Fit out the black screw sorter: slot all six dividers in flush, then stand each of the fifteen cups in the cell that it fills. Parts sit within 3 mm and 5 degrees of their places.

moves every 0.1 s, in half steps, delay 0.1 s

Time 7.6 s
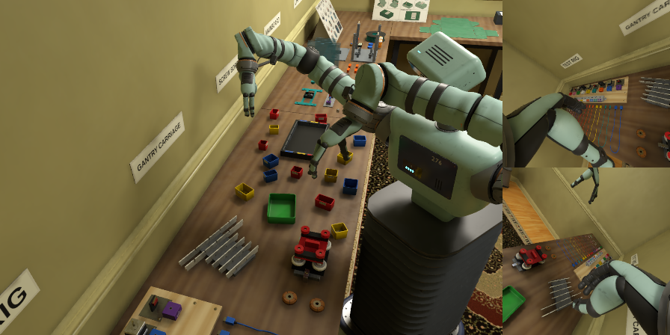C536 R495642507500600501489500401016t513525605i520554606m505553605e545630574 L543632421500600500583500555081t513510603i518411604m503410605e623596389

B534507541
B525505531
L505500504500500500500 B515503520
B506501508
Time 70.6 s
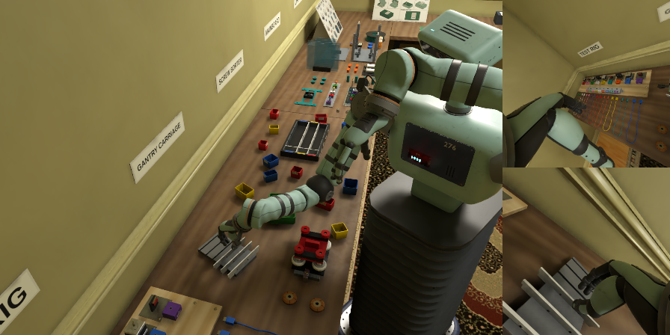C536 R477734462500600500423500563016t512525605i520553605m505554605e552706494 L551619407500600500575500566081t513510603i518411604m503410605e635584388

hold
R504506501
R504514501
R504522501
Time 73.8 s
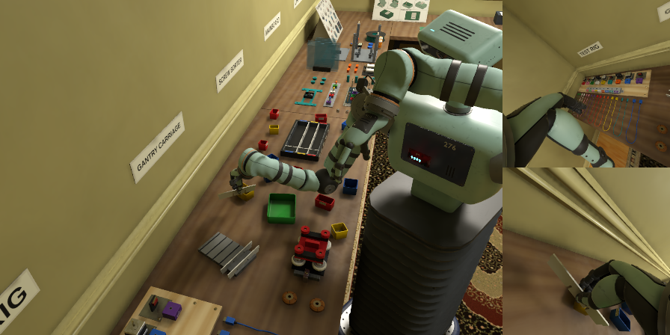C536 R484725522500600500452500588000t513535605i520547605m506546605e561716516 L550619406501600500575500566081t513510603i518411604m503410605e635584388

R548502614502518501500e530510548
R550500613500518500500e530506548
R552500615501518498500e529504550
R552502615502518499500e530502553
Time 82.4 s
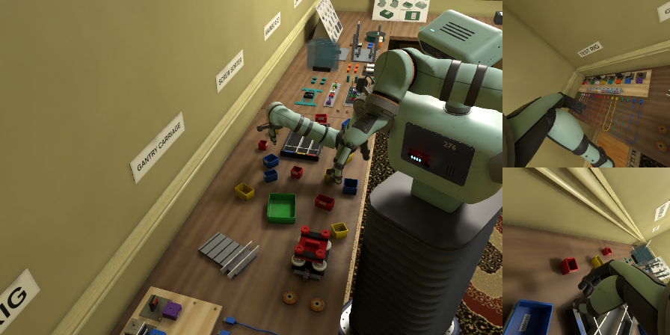C536 R517726598507600498486503599016t513525605i520554605m506554605e586709562 L550619406501600500575500566081t513510603i518411604m503410605e635584388

R456502389499484502500e455524439
R457502389499486502500e458522438
R458500394499486502500e457516439
R457500391498486501500e458512438
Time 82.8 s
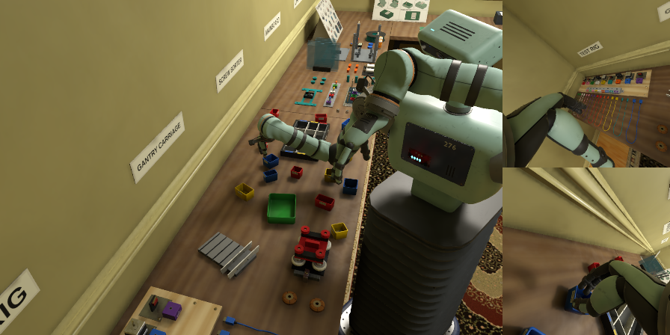C536 R506726574506600498475503597016t513525605i520554605m506554605e577715550 L551619406501600500575500566081t513510603i518411604m503410605e635584388

R456502387497486503500
R455502385499484504500
R454502386499484502500
R457500391499486502500e458494446
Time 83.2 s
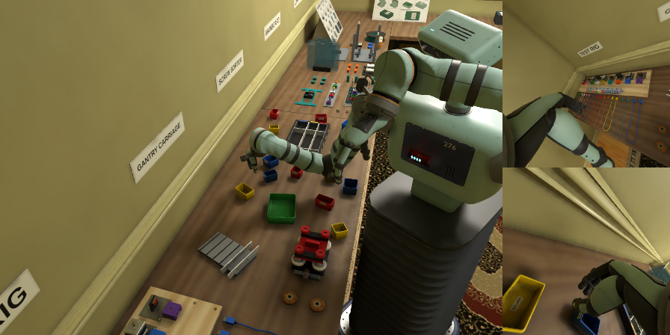C536 R495726549505600499464503593016t513525605i520554605m506554605e568717536 L551619406501600500575500566081t513510603i518411604m503410605e635584388

R461500393498486501500e460490451
R464500389498484501500e463488448
R469500385499484504500e468488447
R483502380499482504500e476490447
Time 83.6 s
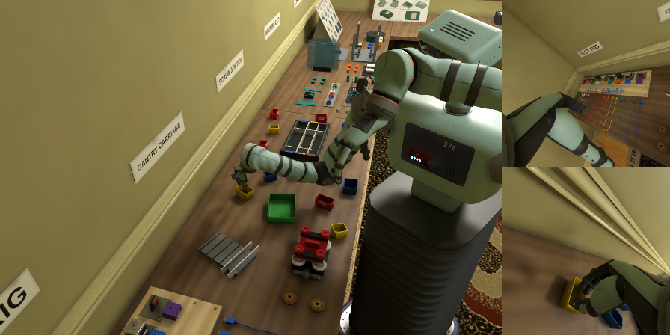C536 R486726524504600499453503588016t513525605i520554605m506554605e559715524 L550619406501600500575500566081t513510603i518411604m503410605e635584388

R494502379499480504500
R500500381499478504500
R503500384498478501500
R503500384498480501500e483484451
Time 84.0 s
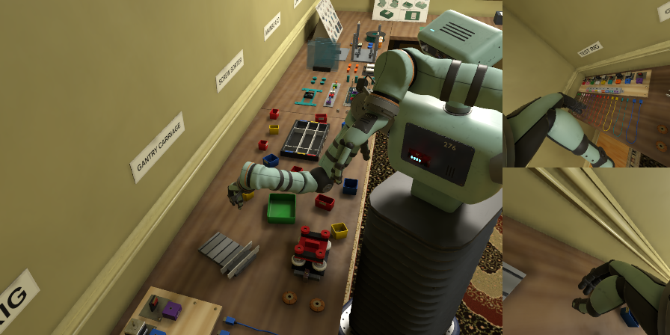C536 R483726497502600500441501580016t513525605i520554605m506554605e556713512 L551619406501600500575500566081t513510603i518411604m503410605e635584388

R502502380499480502500
R502502380499478504500
R504506387499480504500
R504518416499484502500
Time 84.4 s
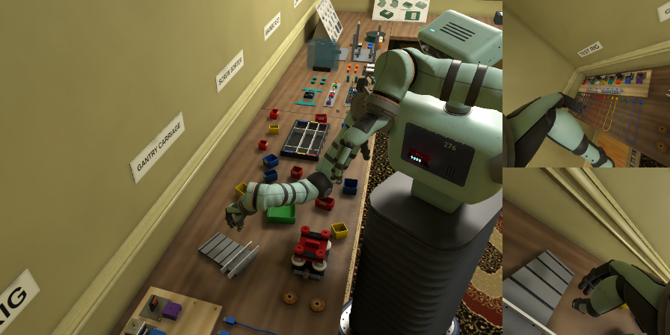C536 R483726471501600500428500570016t513525605i520554605m506554605e552709501 L551619406501600500575500566081t513510603i518411604m503410605e635584389

R503528447498490501500
R501528475e487492502
R502524494498498499500
R501516502
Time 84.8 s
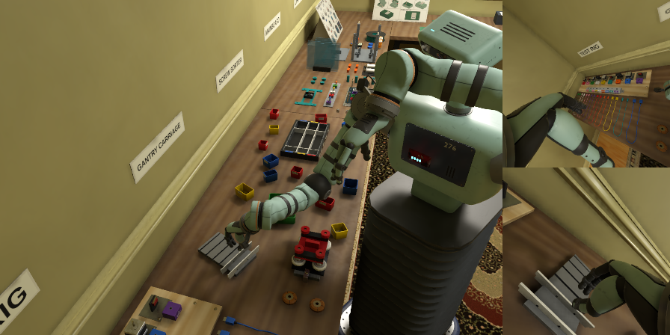C536 R483731457499600500423499564016t513525605i520554605m506554605e550706497 L551619406500600500575500566081t513510603i518411604m503410605e635584389

hold
hold
hold
R504508501
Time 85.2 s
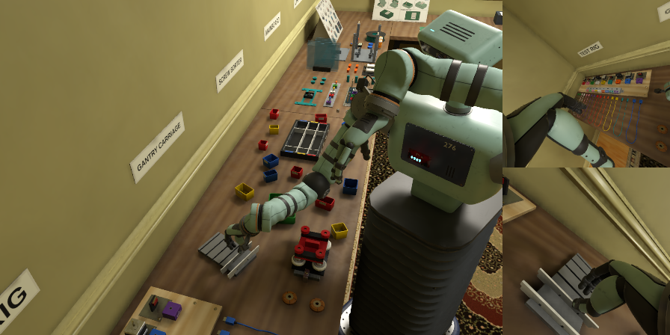C536 R483733457500600500423500563016t513525605i520554605m506554605e549706498 L551619406501600500575500566081t513510603i518411604m503410605e635584389

R504516499
R504526499
R504532499t499504500i500499500m500497500
R504528501t499506500i500496500m500495500
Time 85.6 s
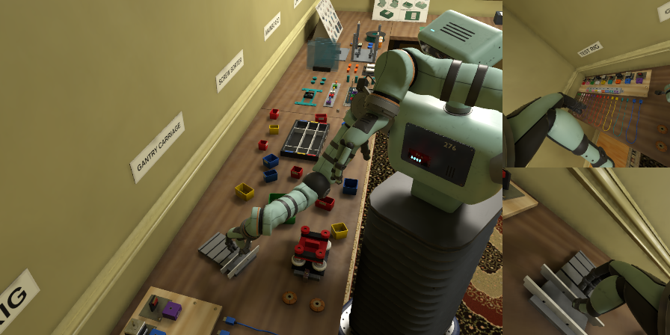C536 R483737457500600500423500564016t513526605i520554605m506553605e550706498 L551619406501600500575500566081t513510603i518411604m503410605e635584389

R504520501t500506500m500495500
Rt500506500i500496501m500495500
Rt500506500i500496500m500495500
Rt500505500i500495500m500495500
